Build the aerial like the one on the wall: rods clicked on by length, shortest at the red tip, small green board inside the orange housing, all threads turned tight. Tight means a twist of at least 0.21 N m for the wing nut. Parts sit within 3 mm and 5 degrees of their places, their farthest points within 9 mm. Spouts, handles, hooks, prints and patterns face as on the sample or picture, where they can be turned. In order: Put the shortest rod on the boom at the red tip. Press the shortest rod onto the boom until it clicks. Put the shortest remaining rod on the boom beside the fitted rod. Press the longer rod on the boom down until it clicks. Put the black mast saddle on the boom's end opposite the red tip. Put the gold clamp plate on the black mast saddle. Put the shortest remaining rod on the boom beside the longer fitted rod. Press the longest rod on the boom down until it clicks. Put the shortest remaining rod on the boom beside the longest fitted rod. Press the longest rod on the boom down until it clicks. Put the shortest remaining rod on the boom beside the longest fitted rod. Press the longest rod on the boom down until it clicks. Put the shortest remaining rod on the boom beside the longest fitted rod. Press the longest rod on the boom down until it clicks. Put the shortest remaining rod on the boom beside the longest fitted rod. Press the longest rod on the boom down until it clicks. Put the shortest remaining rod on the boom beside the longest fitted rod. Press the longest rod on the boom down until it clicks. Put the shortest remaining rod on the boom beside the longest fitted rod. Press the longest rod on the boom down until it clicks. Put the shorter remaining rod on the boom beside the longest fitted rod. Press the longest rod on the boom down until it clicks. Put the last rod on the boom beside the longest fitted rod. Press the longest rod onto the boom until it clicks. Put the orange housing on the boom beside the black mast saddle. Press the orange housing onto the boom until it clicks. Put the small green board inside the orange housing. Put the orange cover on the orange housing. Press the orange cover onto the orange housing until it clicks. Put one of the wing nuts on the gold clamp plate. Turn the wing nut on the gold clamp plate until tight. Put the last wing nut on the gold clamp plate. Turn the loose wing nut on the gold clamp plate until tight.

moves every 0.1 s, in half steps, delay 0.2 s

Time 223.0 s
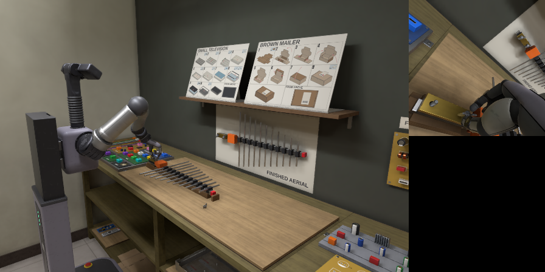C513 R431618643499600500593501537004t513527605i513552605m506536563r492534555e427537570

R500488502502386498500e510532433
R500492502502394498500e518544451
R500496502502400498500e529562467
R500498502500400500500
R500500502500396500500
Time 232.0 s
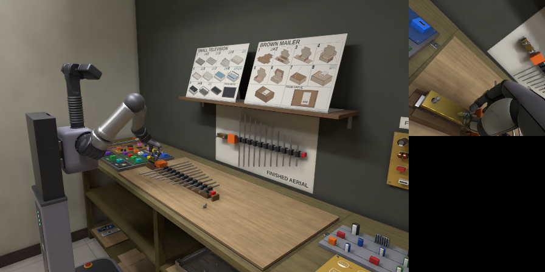C513 R431618643499600499590501545003t512528604i513551605m505537561r492534554e423533570

R498488502500398500500
R500494502500406498500e526546458
R500498502500410498500
R500498502502406498500
R500498502500400500500
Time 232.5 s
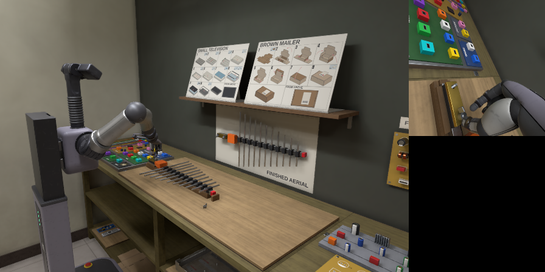C513 R430616642499600499526501597005t513526605i513552606m505537562r492534556e429542552

R500500500500392500500
R498500502500378500500
R496500502502362500500
R496498502502352500500
R496500502502348502500e516532614
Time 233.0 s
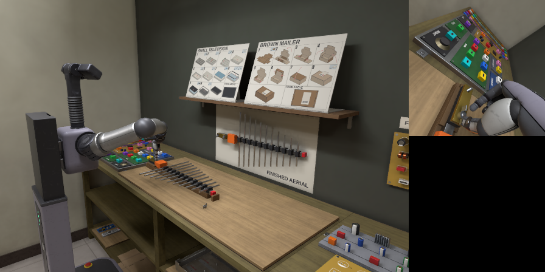C513 R431616642500600498453502588005t513526605i513552606m505537562r492534556e438559551

R496506502502350500500
R496516502500366502500
R498522500500450500500
R498522500498544500500e505508464
R498514498500616498500e507498400
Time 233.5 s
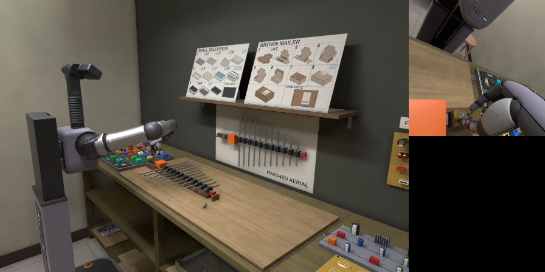C513 R431617643500600500400500499005t513526605i513552606m505537562r492534556e441566574

R498506496500642498500e501490384
R498500500500650500500
R498498502502648500500
R498498502504632500500
R496498502504614500500
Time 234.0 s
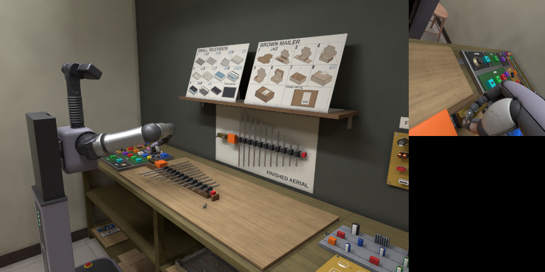C513 R431620642501600498420502560006t512526604i513553606m505537562r492534556e441565560

R498498502502602502500i500499499e466432481
R498498502502594502500
R498498502502590502500e454414522
R498498500500586500500t502500500
R498498500500588500500
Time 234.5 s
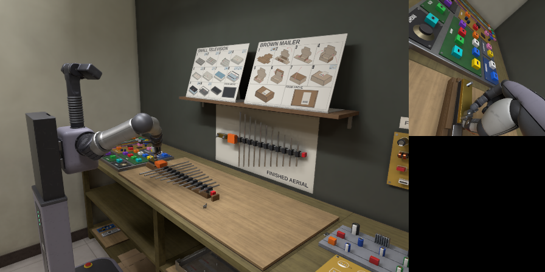C513 R431620643500600499495501600006t512526605i513552605m505537562r492534556e434551550

R498498502500598500500
R500498502502608500500i500499500
R500496502502622500500
R500498502502636498500
R500498502500646498500
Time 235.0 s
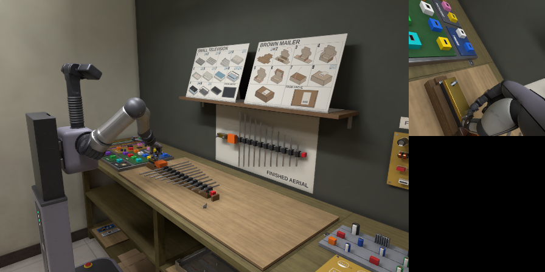C513 R430620642499600499560501580007t513526605i513553605m505537562r492534556e425536561

R498498502500648498500t501501499e459488625
R496498502500614498500
R496498500500566500500t501502499
R498498500500524500500t501502500
Rt501502500
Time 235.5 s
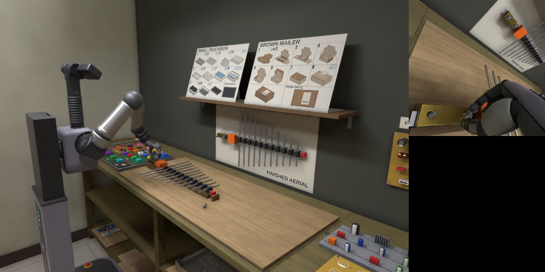C513 R431620643500600500600500492007t513525604i513553605m505537562r492534556e417531584

Ri500499500
R498498500500498500500
R500496500500464500500t501502500
R500492500500416500500e522496430
R500488500500374500500e536504389
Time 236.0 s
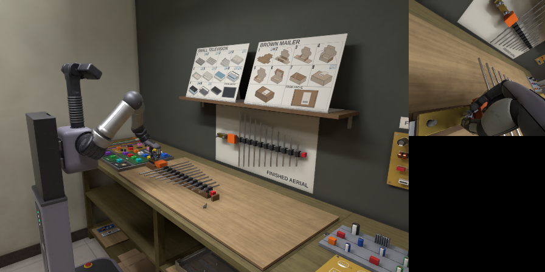C513 R430620643500600500598500482006t513526604i513553605m505537562r492534556e417531587

R498482498502356500500e544518365
R496482498502362500500t499500500i500501500e540530369
R496482500502376500500t499499500e528530392
R496486502500388498500e517528419
R500490502500398498500e520534438
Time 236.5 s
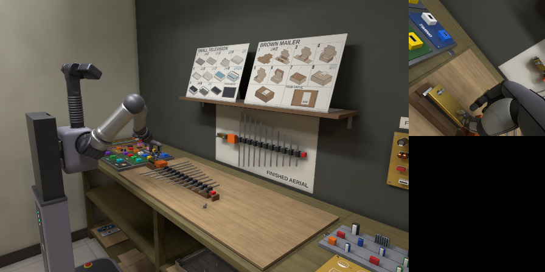C513 R431617642499600500575501567005t513527604i513552605m505537562r492534556e423533565

R500494502502406498500e529546450
R500496502502412500500
R500498502500410500500
R500500502500402498500
R498500500500396498500
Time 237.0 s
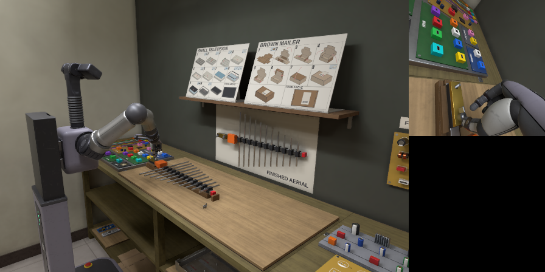C513 R430616643499600500511500599006t513526604i513553605m505537562r492534556e429542551

R498500500500384500500
R498498502500370500500
R498498502502356500500
R496498504502350500500e520538606
R496504502502348502500
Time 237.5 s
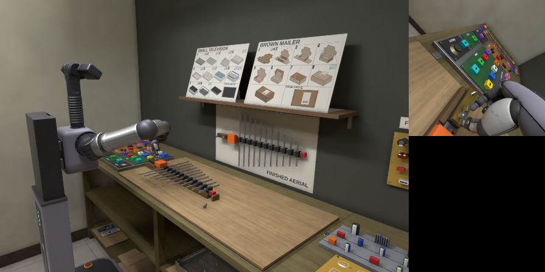C513 R431616642500600498434502575006t513526604i513553605m505537562r492534556e439560553

R496514502500350500500
R496520500500412502500
R498522500500508500500
R498518496500594500500
R500508496500636498500e502490386
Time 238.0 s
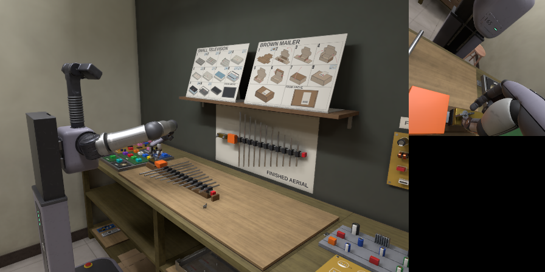C513 R430618643500600500400500490006t513526604i513553605m505537562r492534556e441566576

R498502498500648500500e493482381
R498500502500650500500i500499500
R496498502502640500500
R496496502502622500500t502500500e469442443
R496496502504606502500i499498500
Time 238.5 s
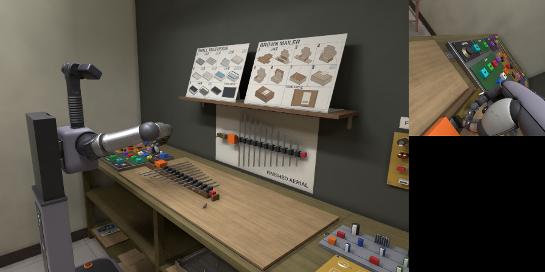C513 R431621643501600498437502578006t511526604i513554605m505537562r492534556e440563557

R498498502502596502500e460422496
R498498502502590502500
R498498502500586500500e444402539
R498498500500586500500t502501500i500499499
R498498500500594500500
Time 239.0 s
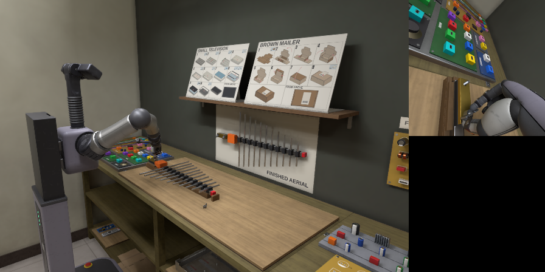C513 R431620643500600499509501600006t512525604i513553606m505537562r492534556e432547551

R500498502502604500500
R500498502502618500500
R500498502502632500500
R500498502500642498500
R498498502500648498500
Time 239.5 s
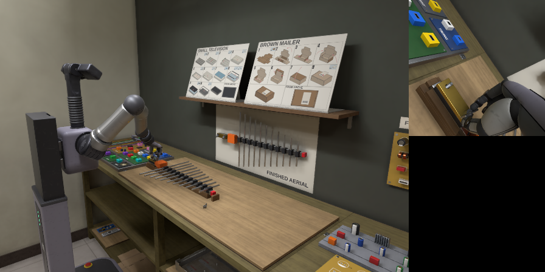C513 R431620642499600499574501567006t513526604i513553605m505537562r492534556e424534563

R496498502500630498500e464498607
R496498502500586498500
R498498500t501502500
hold
hold
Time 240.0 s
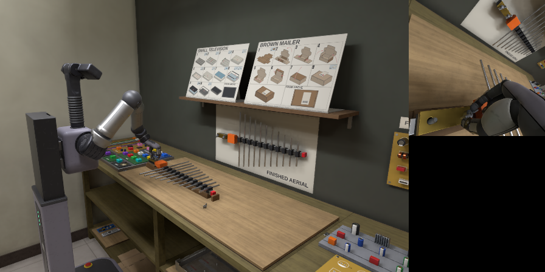C513 R431620643500600500599500483006t513525605i513552605m505537562r492534556e416531586

hold
R500494500500450500500
R500490500500400502500e526496414
R498484500500362502500e541504377
R496484498500356500500i500501501e546520366
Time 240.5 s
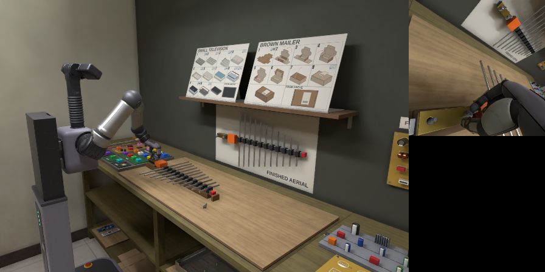C513 R431620643500600500600500495006t513526605i513552605m505537562r492534556e416530586

R496484500502366500500t499500500
R498484500502378500500t499499500e525528400
R498486502502390500500
R500490502502400498500
R500494502502408498500
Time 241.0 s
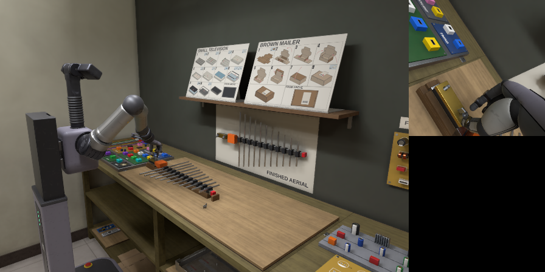C513 R430617642499600499558501581006t513526605i513553606m505537562r492534556e424534561

R500498502500412498500
R500498502500408498500
R500500500500402498500
R498500500500394500500
R498500500500380500500
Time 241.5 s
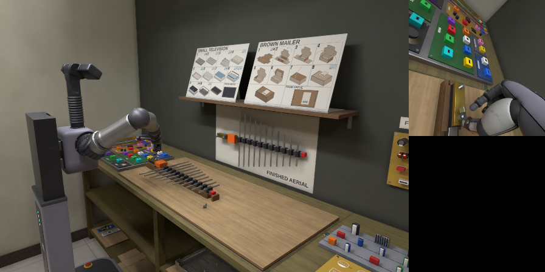C513 R431616643500600499493501600006t513526605i513553606m505537562r492534556e432547550

R498498502500364500500
R498498502502354500500
R496498504502350502500e518538612
R496506502502350502500
R496516502500360502500
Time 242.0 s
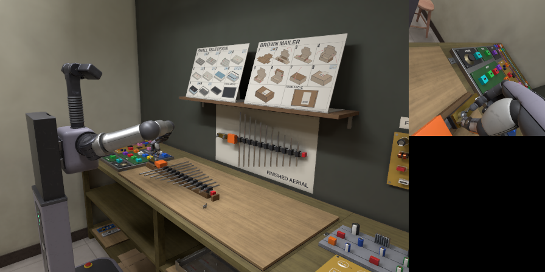C513 R431616642501600499415501553006t513526605i513553606m505537562r492534556e440562559

R496522500500438500500
R496522500500536498500
R498516496500612498500
R498506496500642500500e501488382
R498500498500648500500
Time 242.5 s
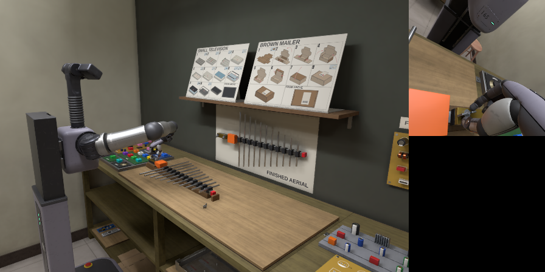C513 R431620643501600500400501508006t513526605i513553606m505537562r492534556e441566575

R498498502500648500500i500499499
R498498502502634500500
R496496502504618500500t502500500e466438453
R498498502504604502500e464430479
R498498502502594502500i500498500
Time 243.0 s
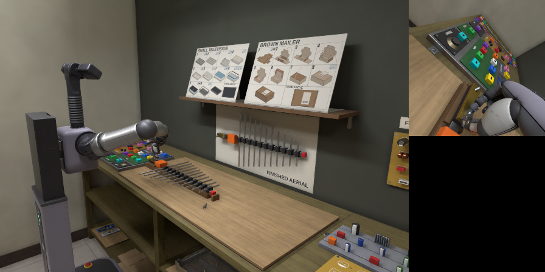C513 R431621643501600498458502591007t512526605i513553605m505537562r492534556e439560553

R498498502502588502500i499498500e447400529
R496498500500582500500t501501499e448410539
R496498500500584500500e467446535
R498498500500596500500
R500498502502610500500t502501500i500498499e487476557
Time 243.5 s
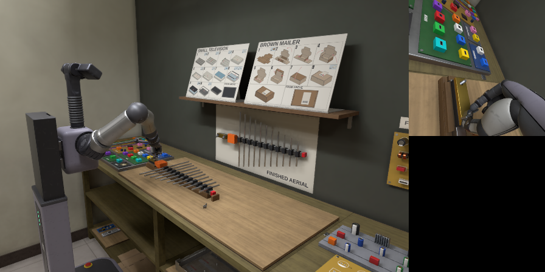C513 R430621642500600499524501597007t512525604i513553606m505537562r492534556e429541554

R502496504502624498500t502501500
R500496504502636498500
R500496502502646498500t501501500
R498498502500650498500e459488623
R496498500500620498500t501502500
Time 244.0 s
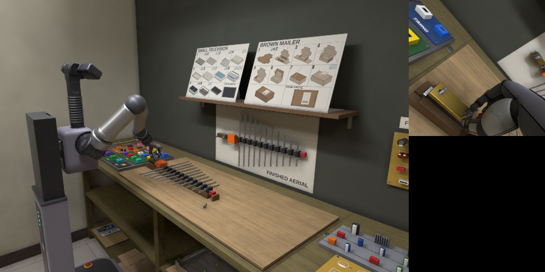C513 R431620643499600500590501544006t513525604i513552605m505537562r492534556e424534568

R496498500500570500500
Rt501503500
R498498500500506500500
hold
hold
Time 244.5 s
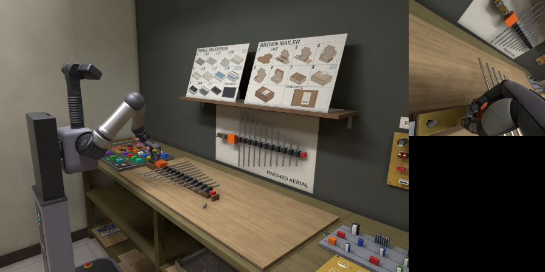C513 R431620643500600500598500481006t513526605i513552605m505537562r492534556e418533586

R500498500500492500500i500499500
R500496500500450500500
R500492500500402500500e528498416
R498486500500366500500e539508379
R498482498500356500500t500501500i500501500e545524363
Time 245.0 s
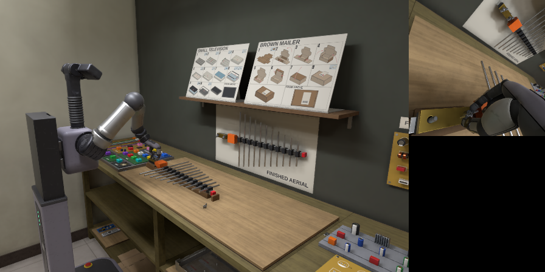C513 R431620643500600500600500496005t513526605i513552605m505537562r492534556e419533584

R498482498500364500500t500499500
R498482500500376500500t499498500e523530398
R498486502502388500500e517530423
R498490504502400498500e519536442
R498494502502408498500e528550456
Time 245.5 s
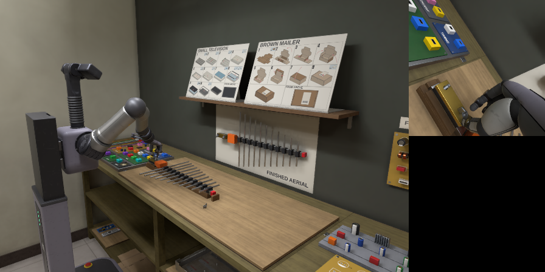C513 R430617642499600499557502582005t513526605i513552605m505537562r492534556e426537559

R500498502502412498500
R500498502500408500500
R500500502500400500500
R500500500500392500500
R498500500500378500500
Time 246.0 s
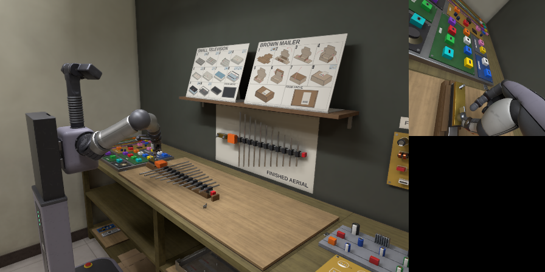C513 R431616643500600499492501600006t513526605i513552605m505537562r492534556e433548549

R498498502502364500500
R496498504502354500500e525542597
R496500504502350500500
R496508502502348500500
R496514500500356500500
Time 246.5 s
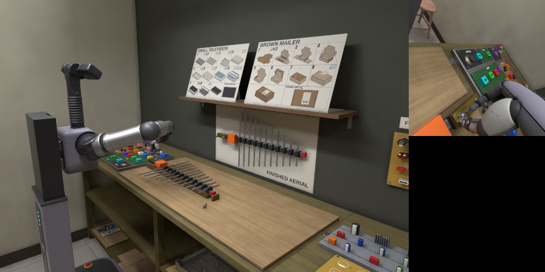C513 R431616643501600499414501551006t513526605i513552605m505537562r492534556e441563559

R496512500500398502500
hold
hold
hold
hold
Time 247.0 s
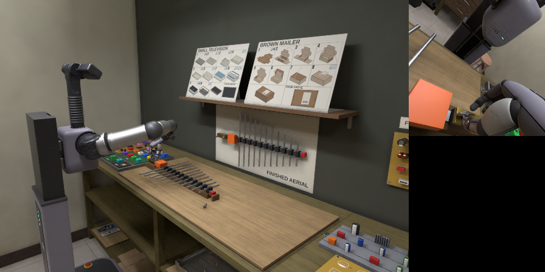C513 R430618643499600500403499475006t513526605i513552605m505537562r492534556e440566580

R498508500500550498500e510508461
R498516500500600498500
R500516498500638498500
R498508498500648500500
R498502500500650500500
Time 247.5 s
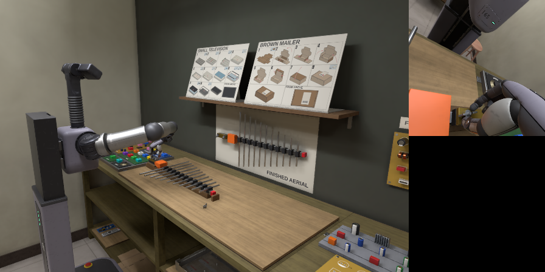C513 R431620643501600500400501509006t513526605i513552605m505537562r492534556e441567574

R496500502502648502500e479464400
R496498502504632502500
R496498504504616502500t502501500
R498498504502604502500
R498498504500592500500
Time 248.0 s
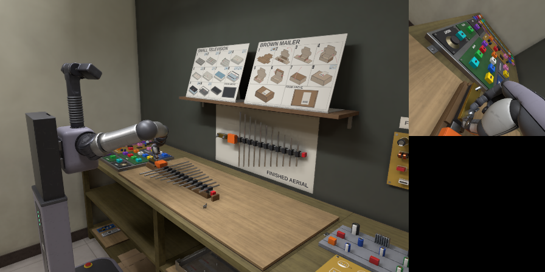C513 R431621642501600499460501592007t511525604i513553605m505537562r492534556e439560552

R498498502500582500500t503502500
R498500502500494500500e504510496
Ri499500501
Rt504503500
Rt505504499
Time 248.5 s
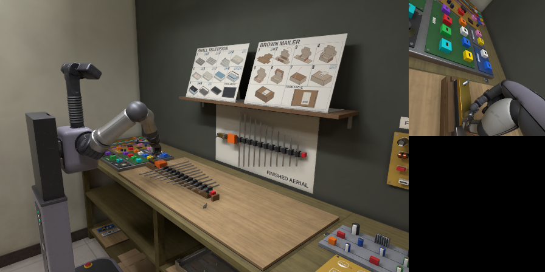C513 R430621643501600498506502600008t510524605i513553605m505537562r492534556e429540555

Ri500500499
R498500502500502500500t501502499i500499499
R498500502500522500500
R498498502500548500500
R498498504498568500500t501502500e441404555
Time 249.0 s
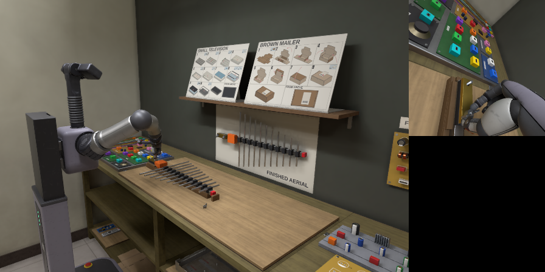C513 R431621643500600499494501600006t514526604i513552605m505537562r492534556e434549551

R498498504498574500500t501502500e453430548
R498500504500578502500
R500500504502580500500t504504500
R499498506502584500500
R499498506502586500500t507504500e487488555
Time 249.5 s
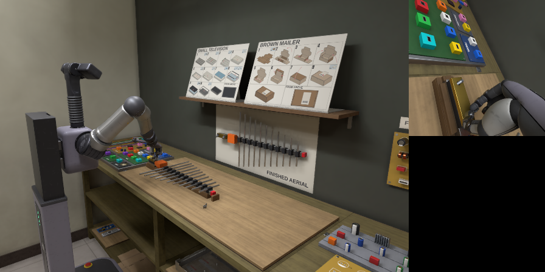C513 R430621643500600498541502591007t509525605i513553605m505537562r492534556e425535560

R499498506502574500500t508504499
R499500506500548500500t509505499i499500500
Rt510505499
hold
R498498504t511506499
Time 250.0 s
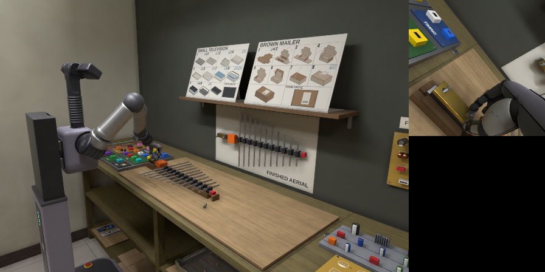C513 R431621643499600499580501560007t508524605i513552605m505537562r492534556e422532569

Rt512506499i499501500
Rt512507498
Rt512507498
Rt512507498
Rt512507498
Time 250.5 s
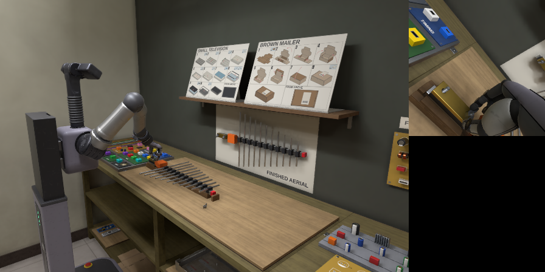C513 R431621643499600499581501559007t510525604i513553605m505537562r492534556e422532570

R497498506502502500500i499500500
R497498506502522500500t513507498
R499498506500548500500
R499498506500570500500e481492558
R499498506500578500500
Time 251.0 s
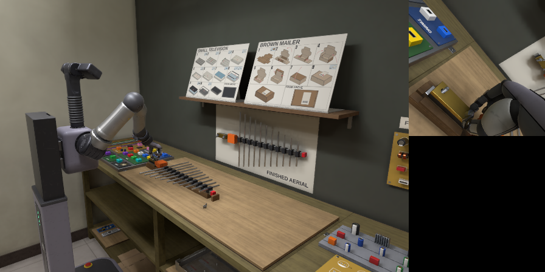C513 R431621643499600500584501554007t511525604i513553605m505537562r492534556e422532570

R500500504500560500500t513508498
R500500504500536500500
hold
Ri498499499
Rt514508498
